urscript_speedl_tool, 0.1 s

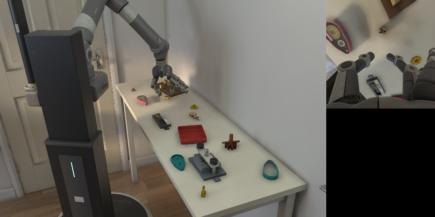R -23 672 1619, 6 100 7, 100 -5 -7, 33, tips 0 -29 176, 30 124 157, 0 27 178, -30 125 157. Base. Camera 749, -2 43 90, 100 5 0

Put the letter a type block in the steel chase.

speedl(in_tool([0.195, -0.003, 0.068, -0.07, -0.31, 0.37]), a=5)
rq_move(199)
set_thumb([0.000, 0.000, 0.000])
set_index([0.000, 0.000, 0.000])
set_middle([0.000, 0.000, 0.000])
set_ring([0.000, 0.000, 0.000])
set_base([0.000, 0.000, 0.00])
